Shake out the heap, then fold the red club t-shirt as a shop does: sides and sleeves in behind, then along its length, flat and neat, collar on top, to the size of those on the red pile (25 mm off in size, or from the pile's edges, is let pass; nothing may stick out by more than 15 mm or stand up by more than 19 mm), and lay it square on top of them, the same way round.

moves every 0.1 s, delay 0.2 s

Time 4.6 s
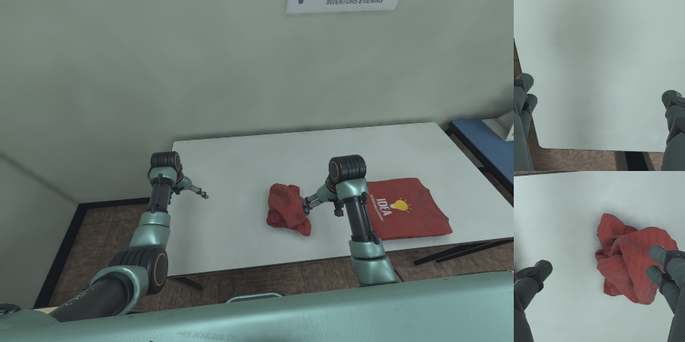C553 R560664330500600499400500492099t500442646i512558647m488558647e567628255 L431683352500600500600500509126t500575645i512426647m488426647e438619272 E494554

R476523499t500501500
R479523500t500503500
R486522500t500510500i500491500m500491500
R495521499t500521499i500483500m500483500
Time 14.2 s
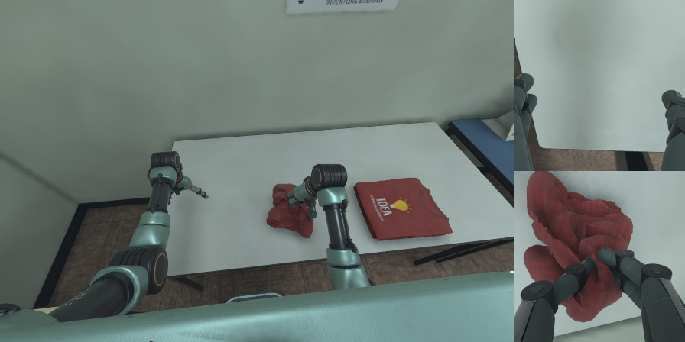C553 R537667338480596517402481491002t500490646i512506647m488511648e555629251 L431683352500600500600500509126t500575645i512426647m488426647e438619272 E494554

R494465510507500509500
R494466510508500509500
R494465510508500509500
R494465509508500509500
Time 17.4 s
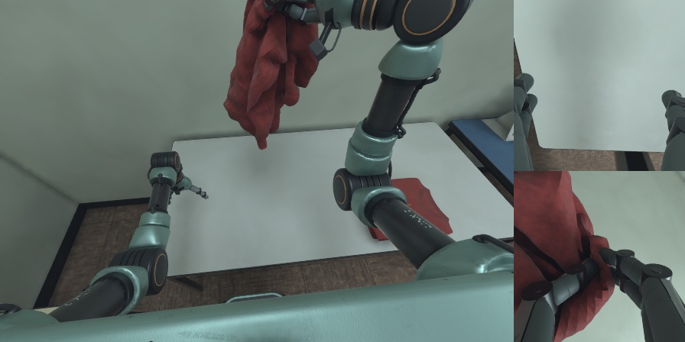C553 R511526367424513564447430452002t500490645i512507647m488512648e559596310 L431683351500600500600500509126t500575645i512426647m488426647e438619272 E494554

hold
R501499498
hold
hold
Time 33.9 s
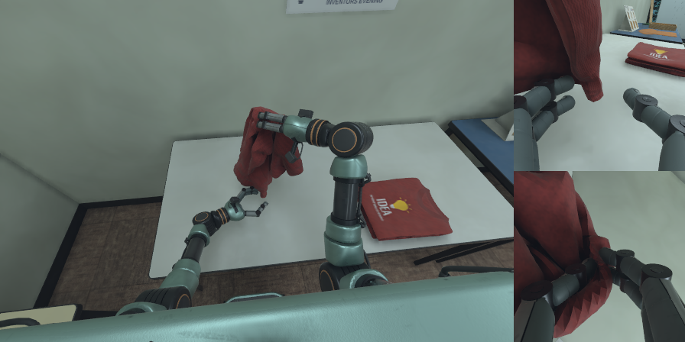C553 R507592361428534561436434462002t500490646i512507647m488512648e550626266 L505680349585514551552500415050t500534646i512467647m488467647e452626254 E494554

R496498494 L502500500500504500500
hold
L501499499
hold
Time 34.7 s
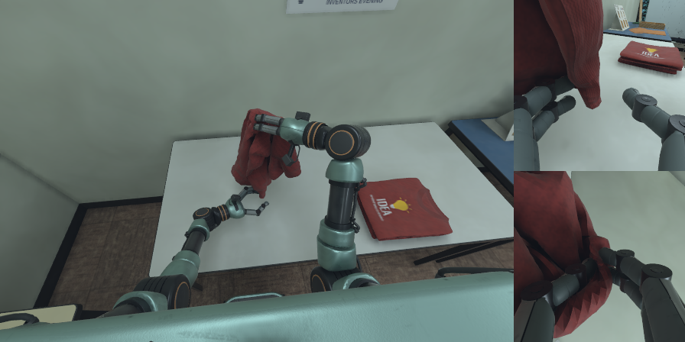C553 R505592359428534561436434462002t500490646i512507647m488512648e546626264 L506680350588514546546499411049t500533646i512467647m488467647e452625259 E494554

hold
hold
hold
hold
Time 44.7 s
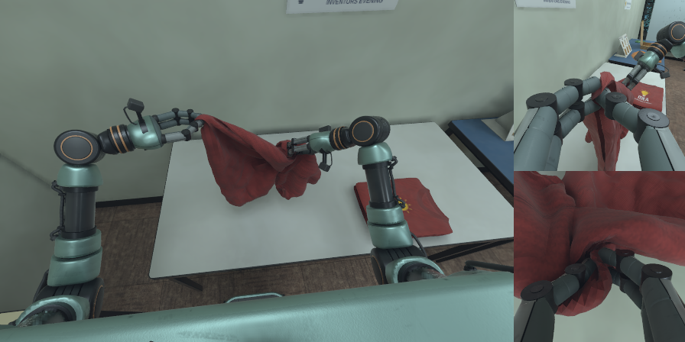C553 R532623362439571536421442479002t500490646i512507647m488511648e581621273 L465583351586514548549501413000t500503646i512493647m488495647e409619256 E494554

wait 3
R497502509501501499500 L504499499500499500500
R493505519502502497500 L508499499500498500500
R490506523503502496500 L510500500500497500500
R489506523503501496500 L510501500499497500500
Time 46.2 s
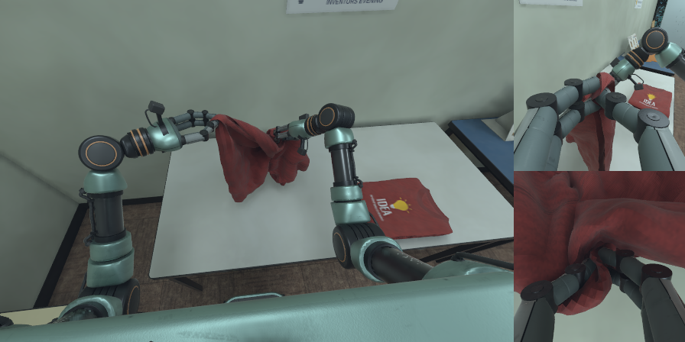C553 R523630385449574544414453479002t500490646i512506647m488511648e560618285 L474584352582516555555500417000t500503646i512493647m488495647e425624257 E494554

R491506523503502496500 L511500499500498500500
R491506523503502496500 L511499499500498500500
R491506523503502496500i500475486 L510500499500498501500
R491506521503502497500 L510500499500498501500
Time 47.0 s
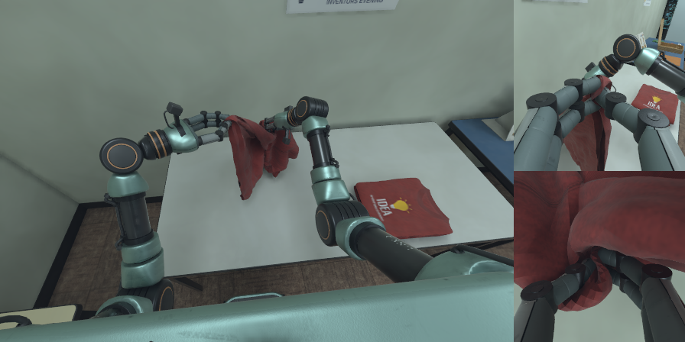C553 R516635403457575551410461480002t500490646i512506647m488511648e550610295 L482585352579517559560500420000t500503646i512493647m488495647e443626256 E494554

hold
hold
Rt500527484i500480489m500478489
Rt500506495i500500497m500496496
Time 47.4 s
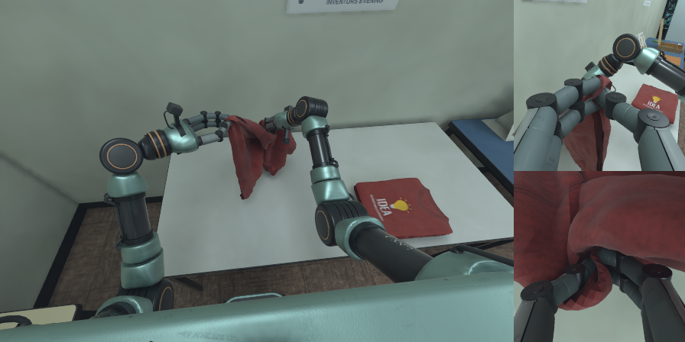C553 R516635403457575551410462481002t500490646i512506647m488511648e550610296 L482585352579517559560500420000t500503646i512493647m488495647e443626257 E494554

R500499499t500483500i500520500m500516499
Rt500476500i500524500m500522499
Rt500474500i500527500m500524500
Rt500486500i500515500m500513500
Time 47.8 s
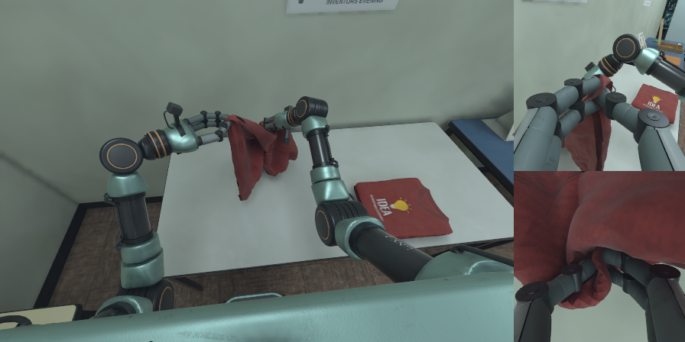C553 R516635403458575551410462481016t500483645i512515646m488517646e550610295 L482585352579517559560500420000t500503646i512493647m488495647e443626256 E494554

Rt500496500i500506500m500504500
Rt500499500i500502500m500501500
R503495495t500497500i500504500m500504500
R507488491t500496500
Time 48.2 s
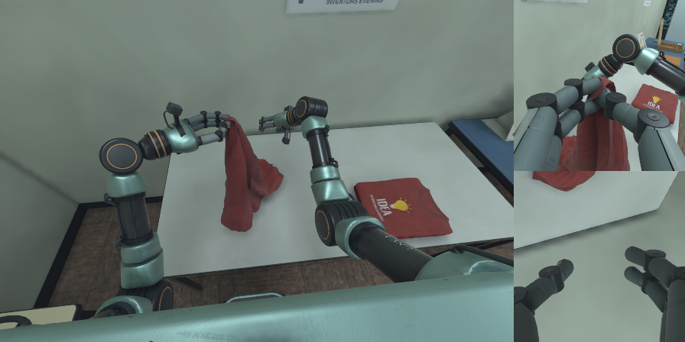C553 R516635403458575551410462481053t500465646i512534646m488534647e550610296 L482585352579517559560500420000t500503646i512493647m488495647e443626256 E494554

R515486484500500501500
R524490477500499503500
R531495472501499504500
R533497471501498505500
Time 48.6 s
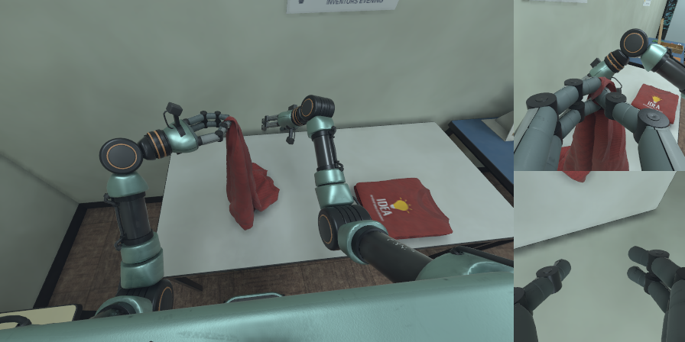C553 R520631398457574551410461481059t500461646i512537646m488537647e552612294 L482585352579517559560500420000t500503646i512493647m488495647e443626256 E494554

R532497472500498505500
R531497472500499505500
R530497472500499504500
R530496472500498504500
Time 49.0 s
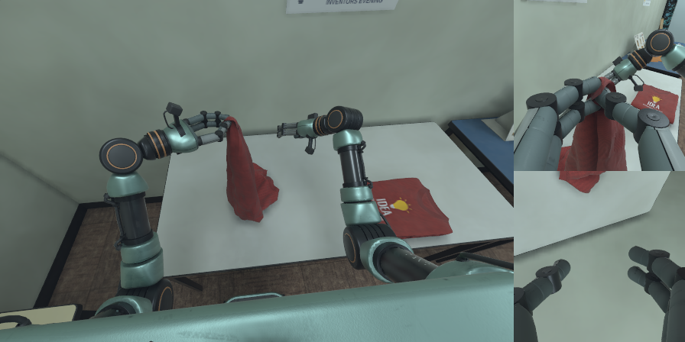C553 R533630387451571551413455479060t500461646i512538646m488538646e566618285 L482585352579517559560500420000t500503646i512493647m488495647e442626257 E494554

R531496472501498504500
R532496471501499505500
R531497471500499505500 L501499498500499500500
R532497471500498505500 L500499499
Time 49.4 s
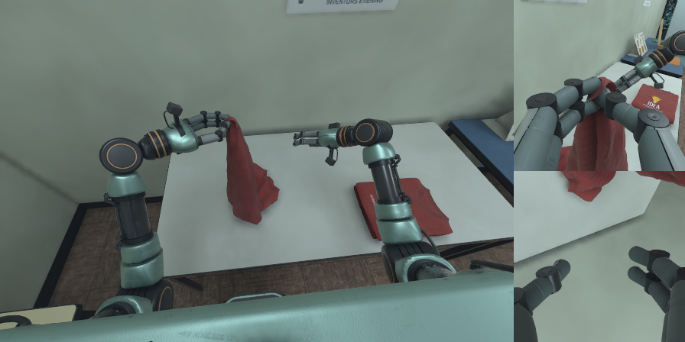C553 R546629376446567551416451477060t500461646i512538646m488538646e586619274 L482585352579517559560500420000t500503646i512493647m488495647e442626257 E494554

R522497479
R510498490
hold
R498499500500500500500
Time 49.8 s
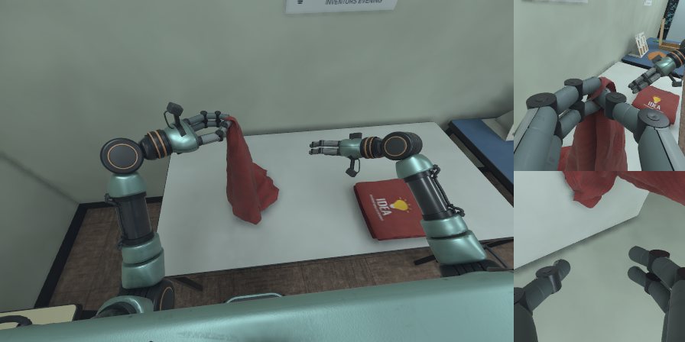C553 R556628367442564550419446475060t500461646i512538646m488538646e608611262 L482585353579517559560500420000t500503646i512493647m488495647e442626257 E494554

hold
hold
hold
hold
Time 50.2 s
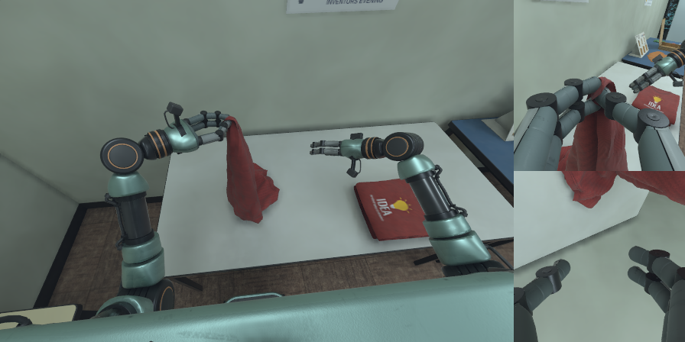C553 R557628366442564550420446475060t500461646i512538646m488538646e609610261 L482586353579517560560500420000t500503646i512493647m488495647e443626257 E494554

hold
hold
hold
hold
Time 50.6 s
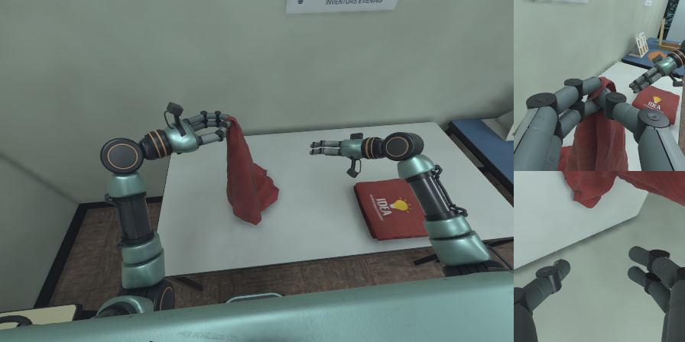C553 R557628366442564550420446475060t500461646i512538646m488538646e609610262 L482585353578517560560500420000t500503646i512493647m488495647e443626257 E494554

hold
hold
hold
L499499498
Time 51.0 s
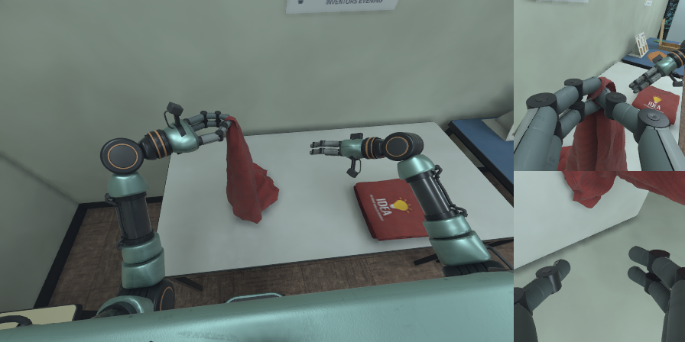C553 R557628366442564550420446475060t500461646i512538646m488538646e609610262 L482585353579517560560500420000t500503646i512493647m488495647e443626257 E494554

hold
hold
hold
hold
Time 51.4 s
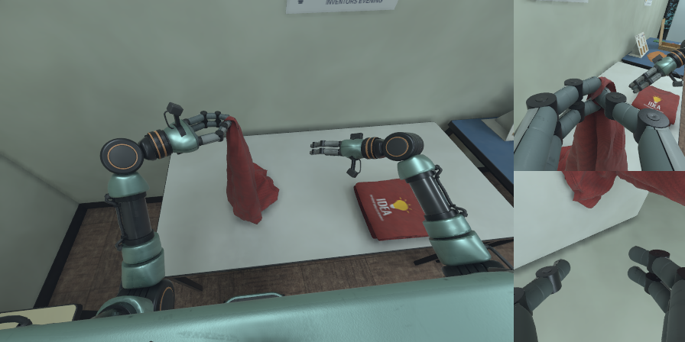C553 R557628366442564550420446475060t500461646i512538646m488538646e609610262 L482586352578517560560500420000t500503646i512493647m488495647e443626257 E494554

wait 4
B494496500
B483489499
B471480499
B460473499
R505497493 B452468499
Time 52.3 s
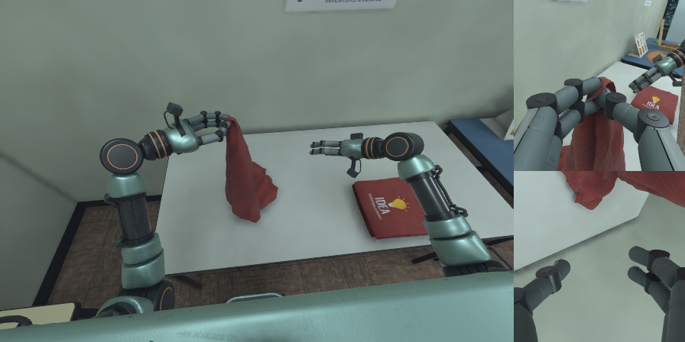C553 R557628365442565550419446475060t500461646i512538646m488538646e610610260 L482586352579517559560499420000t500503646i512493647m488495647e444626255 E494554

B447465498
B447464498
B450466498
B455470499
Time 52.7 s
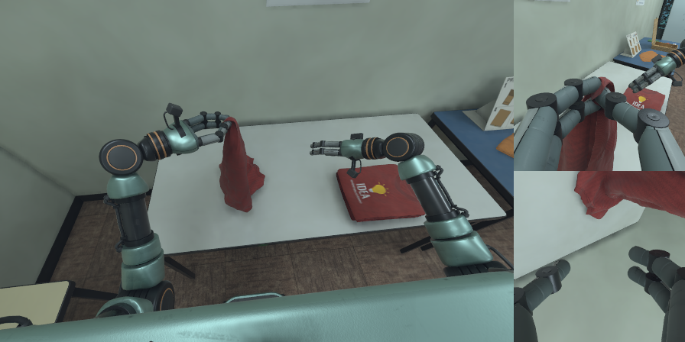C553 R557628365442564550420446475060t500461646i512538646m488538646e609610261 L482585352579517559560500420000t500503646i512493647m488495647e443626256 E494554

B461474499
B471481499
B483489499
hold
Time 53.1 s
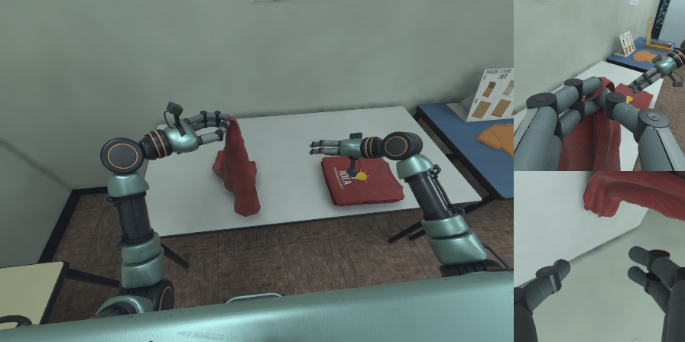C553 R556628367441564550420446475060t500461646i512538646m488538646e607611263 L481585353578517560561500420000t500503646i512493647m488495647e442626257 E494554

hold
hold
hold
hold
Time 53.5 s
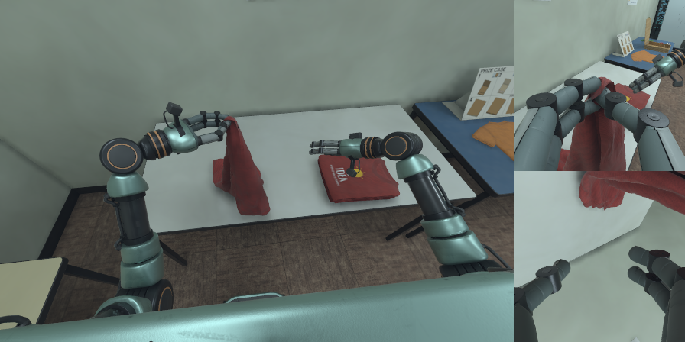C553 R556628366442564550420446475060t500461646i512538646m488538646e608611262 L481586353578517560561500420000t500503646i512493647m488495647e442626257 E494554

hold
hold
hold
hold
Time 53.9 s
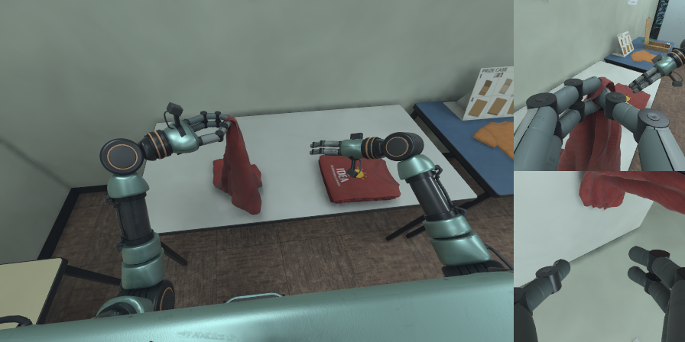C553 R557628366442564550420446475060t500461646i512538646m488538646e609610261 L482585352579517559560500420000t500503646i512493647m488495647e443626256 E494554

hold
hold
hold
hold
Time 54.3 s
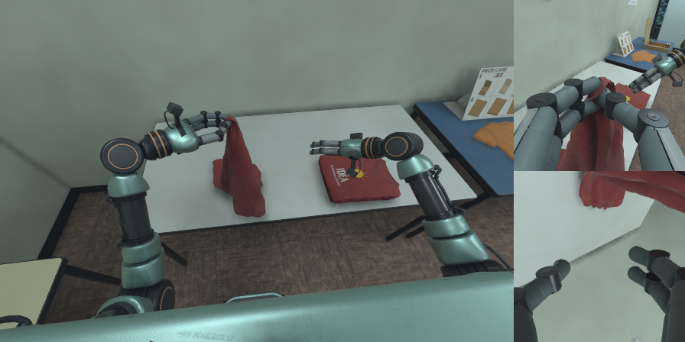C553 R557628366442564550420446475060t500461646i512538646m488538646e609610262 L482586353579517560560500420000t500503646i512493647m488495647e443626256 E494554

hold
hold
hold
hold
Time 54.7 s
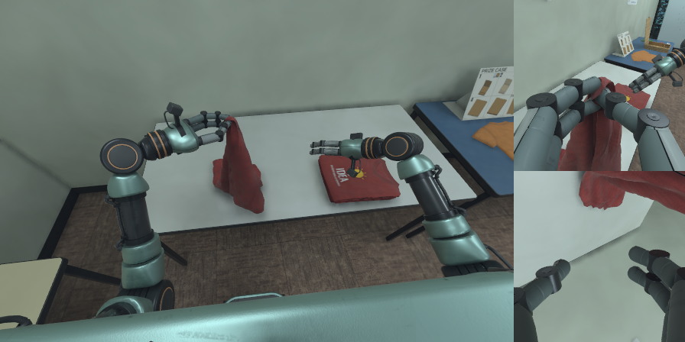C553 R557628366442564550420446475060t500461646i512538646m488538646e609610262 L482585352578517560560500420000t500503646i512493647m488495647e443626257 E494554

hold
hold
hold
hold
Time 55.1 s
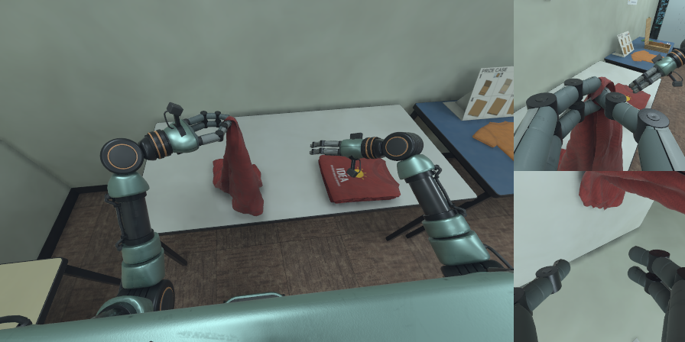C553 R557628366442564550420446475060t500461646i512538646m488538646e609610262 L482586352578517560560500420000t500503646i512493647m488495647e443626257 E494554

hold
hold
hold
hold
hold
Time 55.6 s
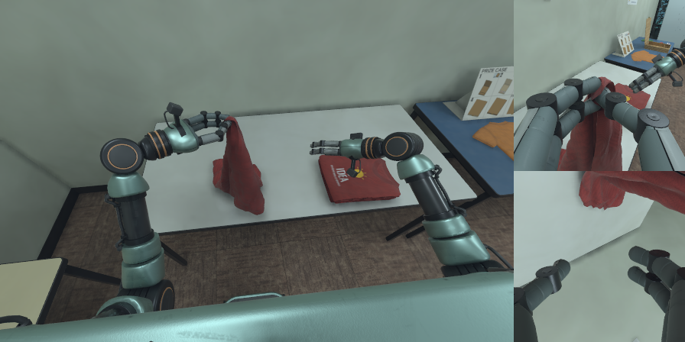C553 R557628366442564550420446475060t500461646i512538646m488538646e609610262 L482586352578517560560500420000t500503646i512493647m488495647e443626257 E494554

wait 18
R499501498
R499504498e499506501 L499498498e500504505
R500508499e499510501 Le500507508
R500510499e499513502 Le500510511
R500512499e499515501 Le499510512
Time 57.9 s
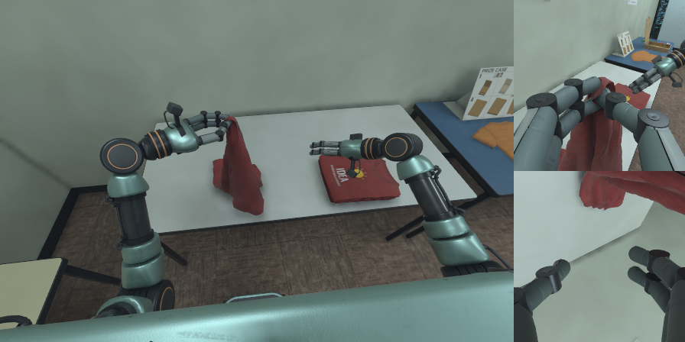C553 R556629366442564550420446475060t500461646i512538646m488538646e609611262 L482585352578517560560500420000t500503646i512493647m488495647e443626257 E494554

R499515499e499517501 Le499512514
R499517499e499520501 L499498499e499513515
R499519498e499522501 Le499514517
R499520498e499522501 Le499514518
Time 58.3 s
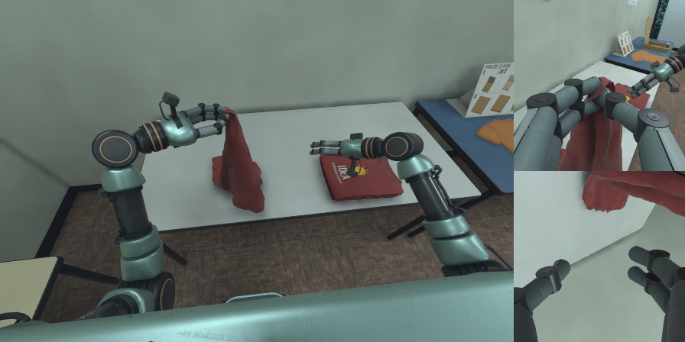C553 R557628366442564550420446475060t500461646i512538646m488538646e609610262 L482579352578517560560500420000t500503646i512493647m488495647e443625261 E494554

R500520499e499522501 Le499513518
R500521499e498523501 Le499513518
R499520499e499522501 Le499512518
R499520498e499522501 Le498512518
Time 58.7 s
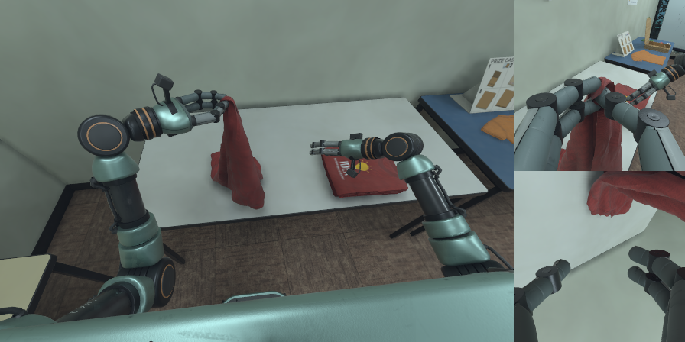C553 R557628366442564550420446475060t500461646i512538646m488538646e609610262 L482570353578517560561500420000t500503646i512493647m488495647e442622268 E494554

R499518498e499521501 L499499498e498511517
R500515499e499518502 Le499509514
R499513499e498516502 Le499507512
R499510499e498512501 Le499505510
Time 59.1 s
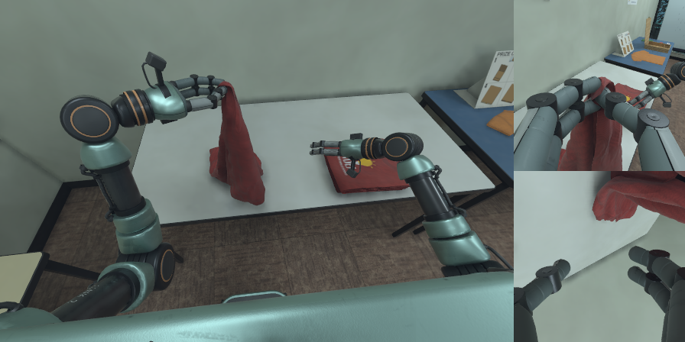C553 R557628366442564550420446475060t500461646i512538646m488538646e609611262 L482562352578517560560500420000t500503646i512493647m488495647e442619275 E494554

R499508498e498510501 L499500499
R500504498e499506501
hold
hold
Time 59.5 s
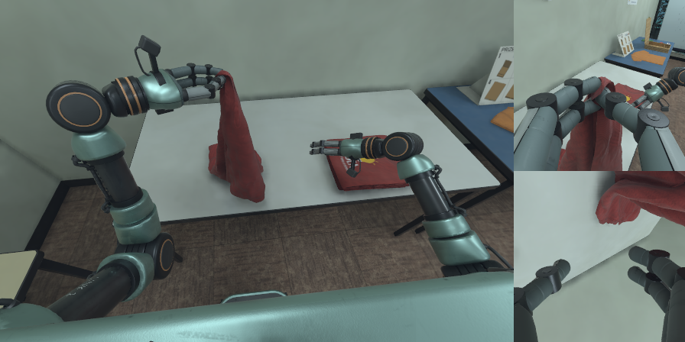C553 R556628366442564550420446475060t500461646i512538646m488538646e609610262 L482556352578517560561500420000t500503646i512493647m488495647e441615279 E494554

R499499499
hold
hold
hold
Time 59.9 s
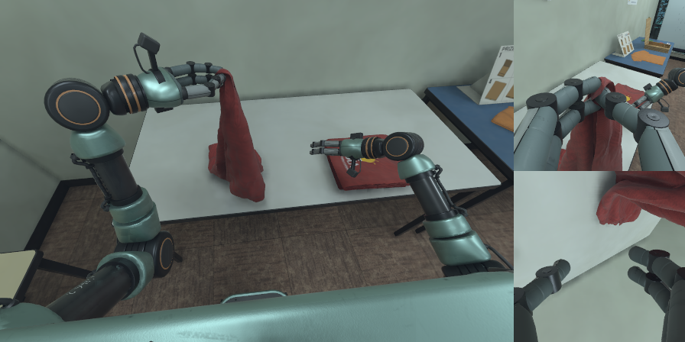C553 R557628366442564550420446475060t500461646i512538646m488538646e609610262 L482555353578517560560500420000t500503646i512493647m488495647e441615280 E494554

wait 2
R498502495496503505500 L501498498
R496504491491505510500t500501500 L502497498
R495506489489506512500 L502496498500501500500
R495506489489507512500 L502496498
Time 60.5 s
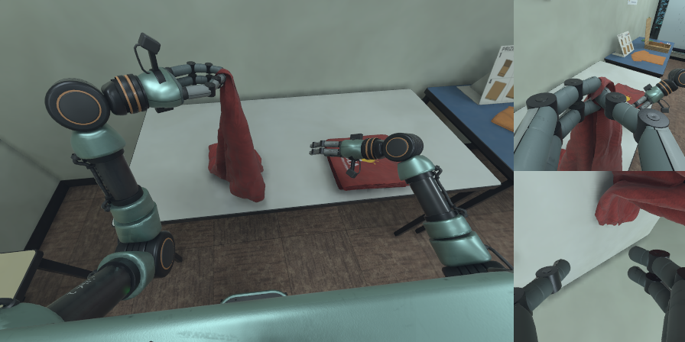C553 R556629365440563549422441479060t500461646i512538646m488538646e609610261 L482555353578517560561500420000t500503646i512493647m488495647e442615280 E494554

R494506489489507512500 L502496499
R494505489489507512500t500501500i500499500m500499500 L502496499
R495505489490506512500 L502496499500501500500
R495506489490506512500 L502496499
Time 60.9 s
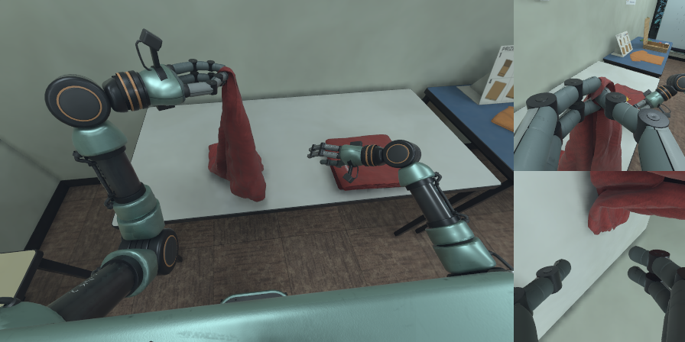C553 R554631361434560545432427497059t500462646i512538646m488538646e610610258 L483554352579517559560500420000t500503646i512493647m488495647e443614281 E494554

R495506489489507512500 L502496499
R495506489489507512500t500501500 L502496498
R495506489489506512500 L501496498501501500500
R495506489489506512500 L501496498
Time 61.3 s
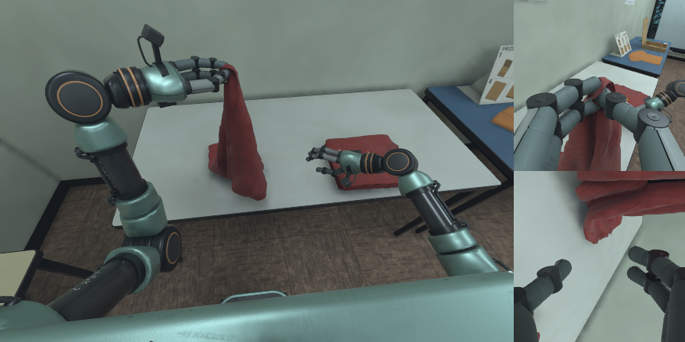C553 R552634357428554543446417515058t500462646i512537646m488537647e611610255 L484553353580518558559500419000t500503646i512493647m488495647e445613282 E494554

R494505489489506512500 L501496499
R494505489490507511500t500501500 L502496499
R494506489490507512500i500499500m500499500 L502496499500501500500
R494506488489507512500 L502496498
